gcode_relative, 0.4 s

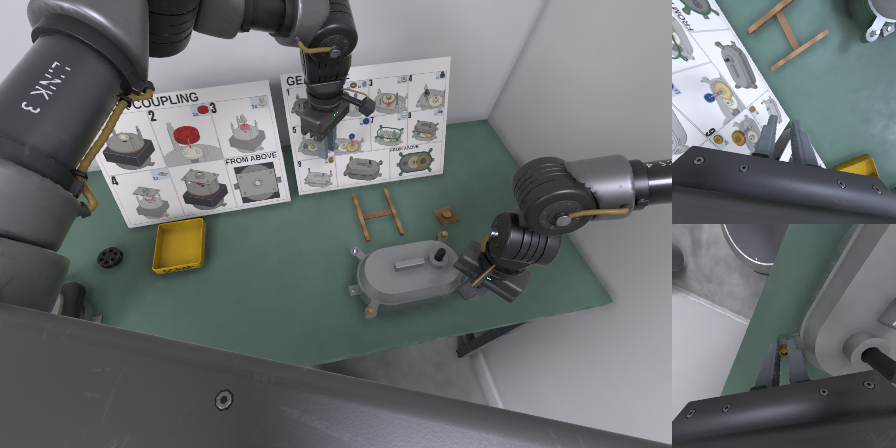R 394 -214 78, 0 0 -100, 47 88 0, 12. L 626 132 183, 0 0 -100, -93 37 0, 20. Base. Head 11 57. Camera 117 14 680, 53 10 -84, 19 -98 0

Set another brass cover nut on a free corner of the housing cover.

T1 G91 G1 X0.0 Y0.0 Z0.0 A-0.1 B0.0 C-34.6 S0.0
